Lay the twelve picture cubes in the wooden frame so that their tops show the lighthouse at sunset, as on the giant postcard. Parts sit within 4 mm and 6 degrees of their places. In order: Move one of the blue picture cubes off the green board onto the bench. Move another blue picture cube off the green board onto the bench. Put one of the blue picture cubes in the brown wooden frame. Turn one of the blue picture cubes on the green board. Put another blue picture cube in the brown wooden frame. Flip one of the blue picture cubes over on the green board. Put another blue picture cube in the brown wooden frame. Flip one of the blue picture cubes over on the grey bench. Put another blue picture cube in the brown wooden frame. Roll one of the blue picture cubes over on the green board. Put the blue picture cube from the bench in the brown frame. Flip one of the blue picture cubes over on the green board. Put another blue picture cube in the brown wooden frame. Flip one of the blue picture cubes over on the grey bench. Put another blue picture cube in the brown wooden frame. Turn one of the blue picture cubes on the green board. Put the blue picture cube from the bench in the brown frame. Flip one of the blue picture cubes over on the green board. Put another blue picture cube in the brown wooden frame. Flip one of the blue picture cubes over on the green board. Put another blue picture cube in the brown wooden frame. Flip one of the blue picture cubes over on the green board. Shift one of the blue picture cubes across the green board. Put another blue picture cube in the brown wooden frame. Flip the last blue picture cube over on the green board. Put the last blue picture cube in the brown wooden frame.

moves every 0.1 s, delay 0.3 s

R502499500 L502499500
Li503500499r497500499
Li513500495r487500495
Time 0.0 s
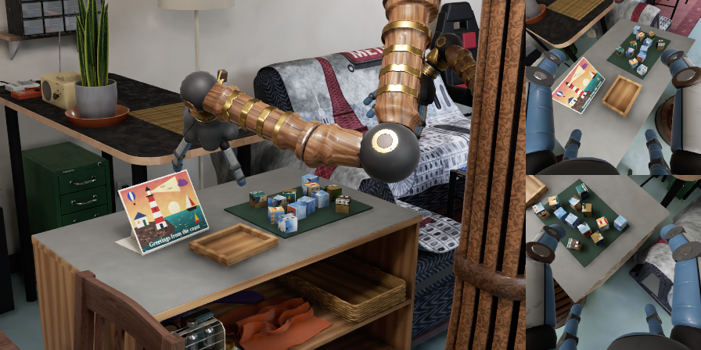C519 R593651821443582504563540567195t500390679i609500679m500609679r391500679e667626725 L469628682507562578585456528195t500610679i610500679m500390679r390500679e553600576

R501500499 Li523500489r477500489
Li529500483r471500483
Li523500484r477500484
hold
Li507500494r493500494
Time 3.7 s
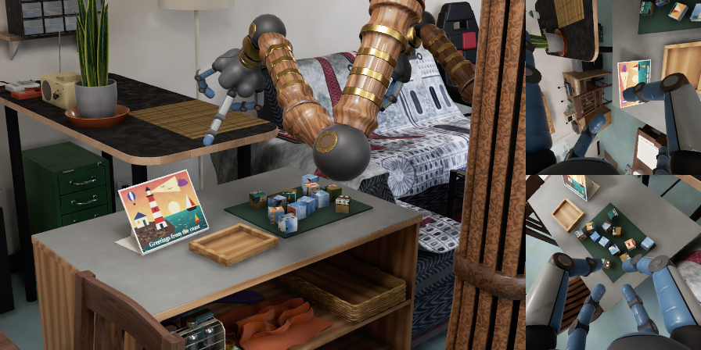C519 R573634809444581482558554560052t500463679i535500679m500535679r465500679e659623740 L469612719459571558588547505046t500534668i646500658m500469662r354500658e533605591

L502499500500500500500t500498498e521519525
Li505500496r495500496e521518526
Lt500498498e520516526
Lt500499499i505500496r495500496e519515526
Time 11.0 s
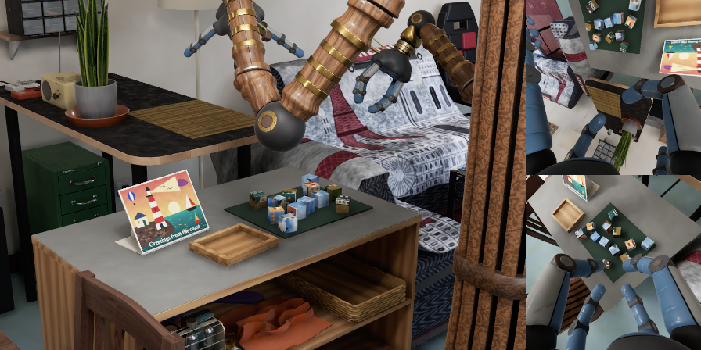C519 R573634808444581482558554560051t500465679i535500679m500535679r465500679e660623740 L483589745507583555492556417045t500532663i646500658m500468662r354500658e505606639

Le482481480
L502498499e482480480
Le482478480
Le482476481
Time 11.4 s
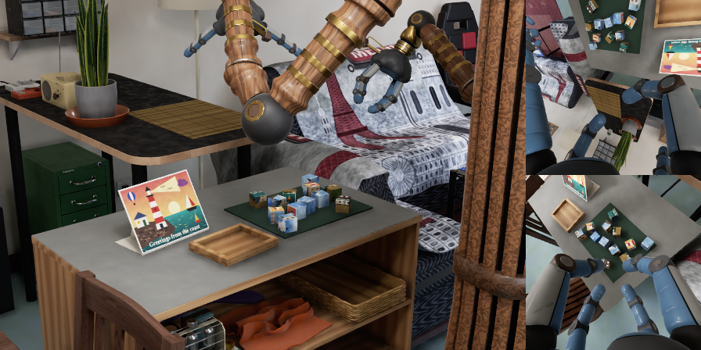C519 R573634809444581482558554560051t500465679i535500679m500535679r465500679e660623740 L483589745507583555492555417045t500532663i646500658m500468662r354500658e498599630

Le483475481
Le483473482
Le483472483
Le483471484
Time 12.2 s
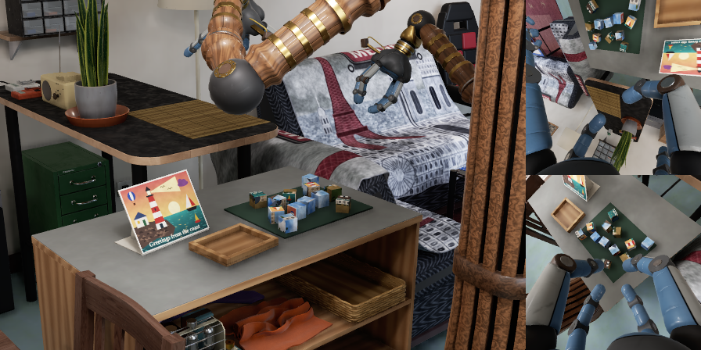C519 R573634808444581482558554560051t500465679i535500679m500535679r465500679e660623740 L483589744507583555492555417045t500532663i646500658m500468662r354500658e483577613

Le486465490
Le488465491
Le488462492
Le489462494
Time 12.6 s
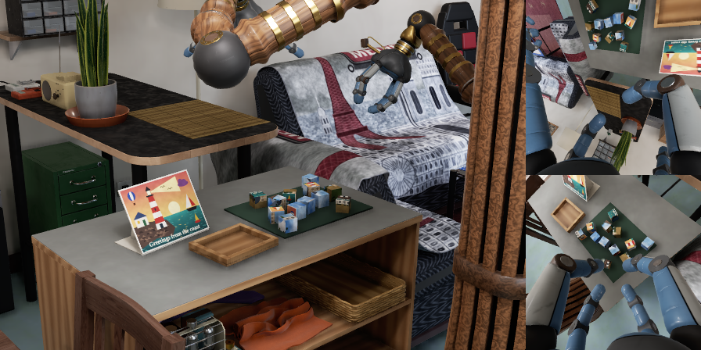C519 R573634808444581482558554560051t500465679i535500679m500535679r465500679e660623740 L483589744507583555492555417045t500532663i646500658m500468662r354500658e476562607

Le492471496
hold
hold
hold
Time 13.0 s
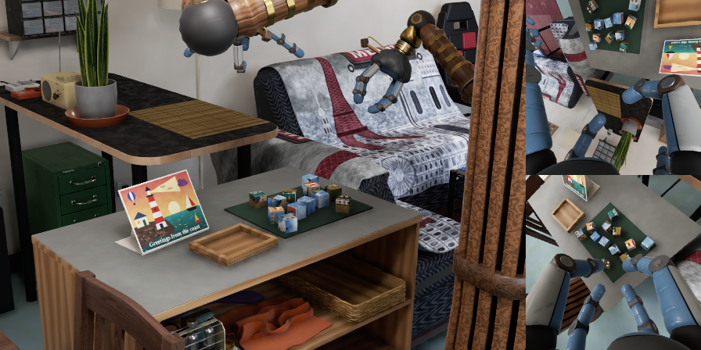C519 R573634808444581482558554560051t500465679i535500679m500535679r465500679e660623740 L483589744507583555492555417045t500532663i646500658m500468662r354500658e471546603

B500504497
B499515490
B497528481
B497536476
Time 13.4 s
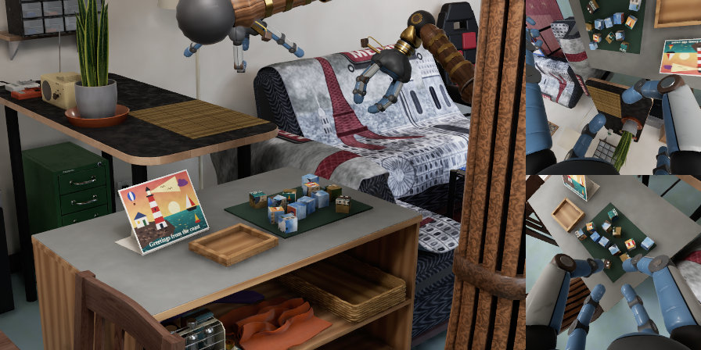C519 R573634809444581482558554560051t500465679i535500679m500535679r465500679e660623740 L483588744507583555492556417045t500532663i646500658m500468662r354500658e471542602

B497537476
B497532480
B498520487
hold
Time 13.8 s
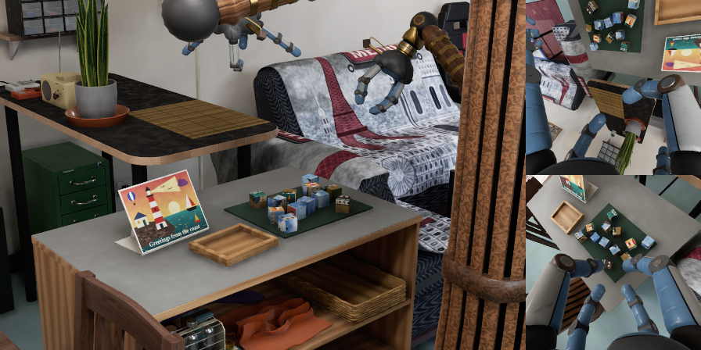C519 R573634806443581484561555557051t500465679i535500679m500535679r465500679e655623732 L480588746510583555488556418045t500532663i646500658m500468662r354500658e460543604

R509501504500500501500
hold
R502499499
hold
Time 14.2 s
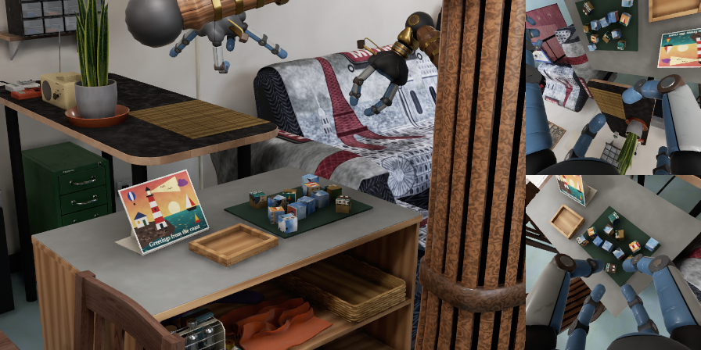C519 R569634800443581487564554555051t500465679i535500679m500535679r465500679e651623725 L473589745513583555485556419045t500532663i646500658m500468662r354500658e450542606

hold
hold
hold
hold
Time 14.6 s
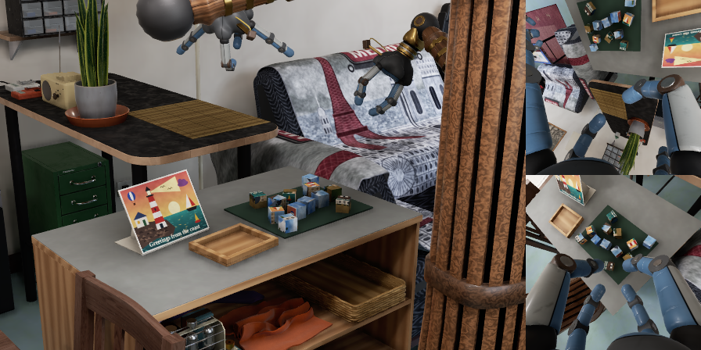C519 R572634802442581487563554555051t500465679i535500679m500535679r465500679e651623726 L477588747512583554484555418045t500532663i646500658m500468662r354500658e450542606

hold
R502499500 L503498500
Re498503504 Le499502501
R500498498e498507506 Le498504502
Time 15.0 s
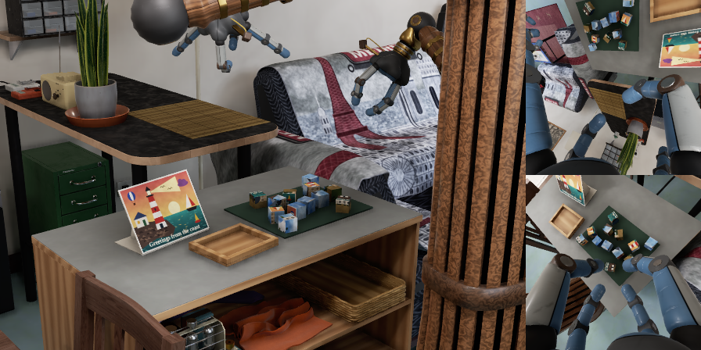C519 R570634801443581487564554555051t500465679i535500679m500535679r465500679e651623725 L474589745513583554485556418045t500532663i646500658m500468662r354500658e450543605

Re498511508 L500499498e497505503
Re498512509 Le496506504
Re497514510 Le496507504
Re497515511 Le496507504
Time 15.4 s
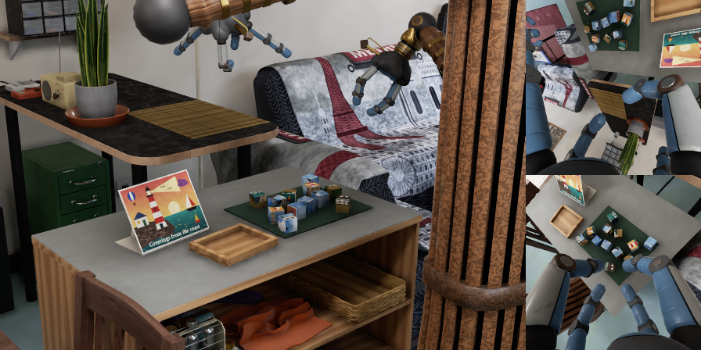C519 R571634802442581487564554555051t500465679i535500679m500535679r465500679e651624726 L475588746512583554485556418045t500532663i646500658m500468662r354500658e450543605

Re497514511 Le497508504
R502500499e497512510 Le497507504
Re497510508 Le498506503
L502500499
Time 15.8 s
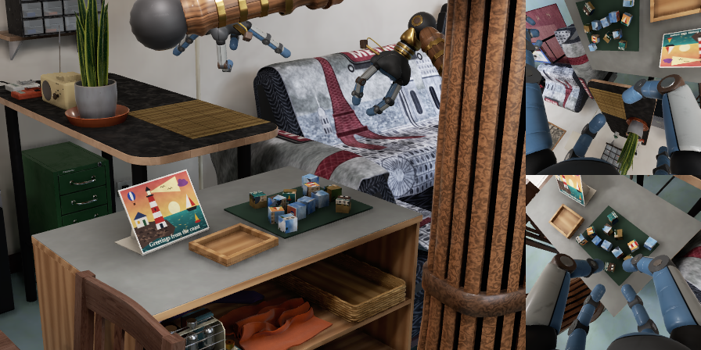C519 R570634801443581487564554555051t500465679i535500679m500535679r465500679e650631730 L475588746512583554485556418045t500532663i646500658m500468662r354500658e449546606

Re499502505 Le499503503
hold
L502499500
hold
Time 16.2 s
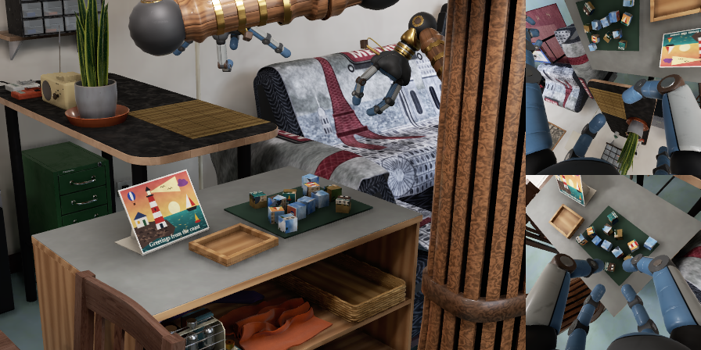C519 R571634801442581487564554555051t500465679i535500679m500535679r465500679e649635732 L475588746512583554485556418045t500532663i646500658m500468662r354500658e448548606

hold
hold
R501502499 L502502499
R501507499e499506502 L502506499e499507502
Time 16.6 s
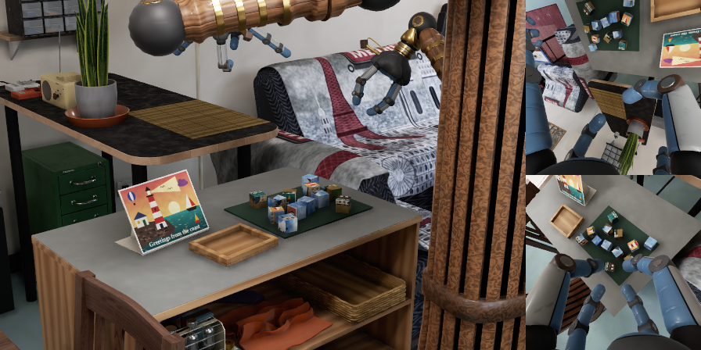C519 R571634801443581487564554555051t500465679i535500679m500535679r465500679e649635733 L475588746512583554485556418045t500532663i646500658m500468662r354500658e448548607

R502512500e499513503 L502512499e499513502
R502517500e499518503 L502517500e499519502
R501521500e499520501 L501521500e500522502
R501526499e500521498 L501525500e500525502
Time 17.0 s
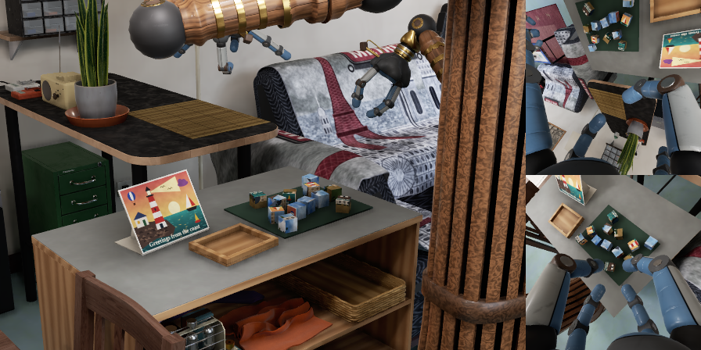C519 R570636801443581487564554555051t500465679i535500679m500535679r465500679e649637732 L475590746512583554485556418045t500532663i646500658m500468662r354500658e448550607

R502524499e500520499 L502523499e500524502
R502520500e500520501 L503520499e500521502
R502519500e499520502 L502519499e499520502
R502520500e499520502 L502519500e499521502
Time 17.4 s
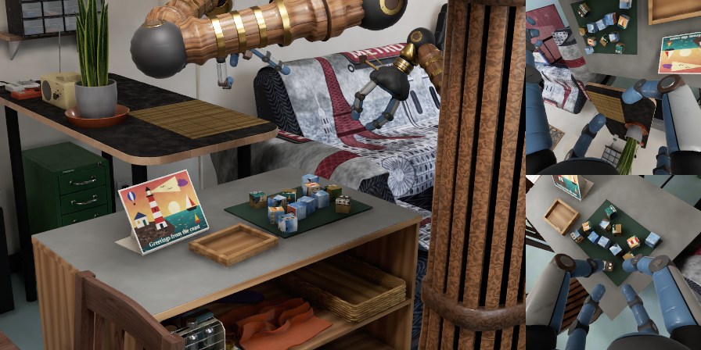C519 R570647801443581487564554555051t500465679i535500679m500535679r465500679e649645732 L475601746512583554485556418045t500532663i646500658m500468662r354500658e448559607

R501520499e499520502 L502520500e500522502
R501519499e499520502 L502519499e499521502
R501519500e499520502 L501519499e499520502
R502519500e499520502 L501519499e499520502
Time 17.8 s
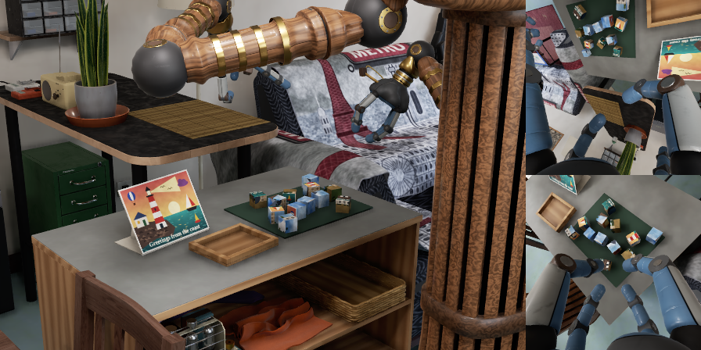C519 R571656801443581487564554555051t500465679i535500679m500535679r465500679e649655732 L475610746512583554485556418045t500532663i646500658m500468662r354500658e448568607

R502520499e500520502 L502520500e499521502
R501521499e500520501 L502520500e500522502
R501520500e499519501 L502519499e500521502
R501518500e499519502 L502518499e499520502
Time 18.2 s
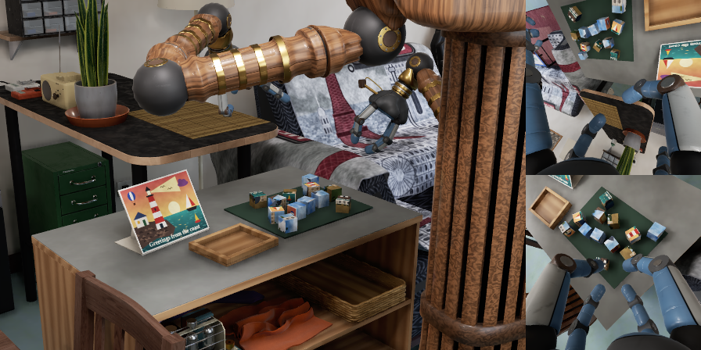C519 R571665801443581487564554555051t500465679i535500679m500535679r465500679e649664732 L475619746512583554485556418045t500532663i646500658m500468662r354500658e448577606

R502518499e499520502 L502518499e499520502
R502520499e500520502 L502520500e499521502
R501519500e500520502 L501519500e499520502
R501515500e498519504 L501514500e499517503
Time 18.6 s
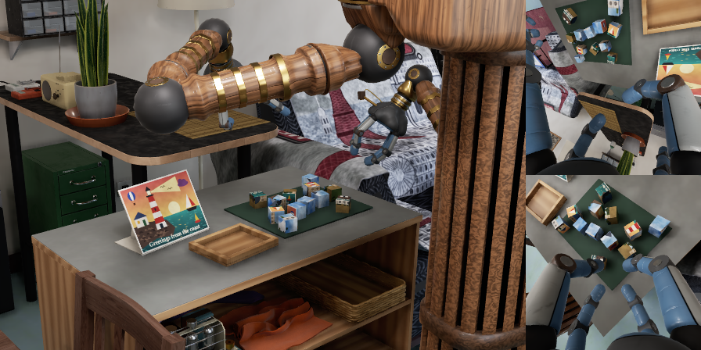C519 R570674801443581487564554555051t500465679i535500679m500535679r465500679e649672732 L475628746512583554485556418045t500532663i646500658m500468662r354500658e448586606

R502509499e498514504 L502508499e499512502
R502504499e499506503 L502503499
hold
hold
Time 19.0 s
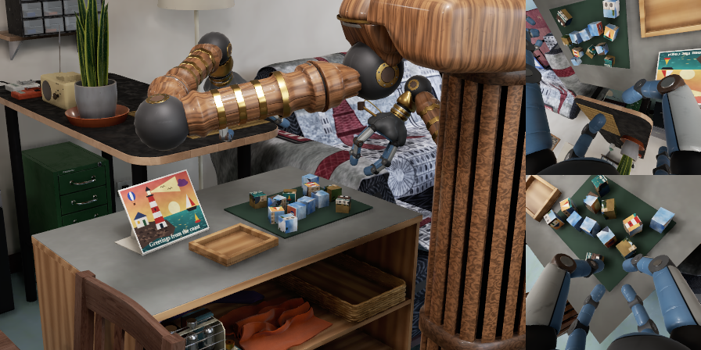C519 R571681801442581487564554555051t500465679i535500679m500535679r465500679e649681732 L475635746512583554485556418045t500532663i646500658m500468662r354500658e448595607

hold
R501500500
R502500501 L502500500
R507499504 L506503503499499500500
R513498508500500501500 L511507507497497499500
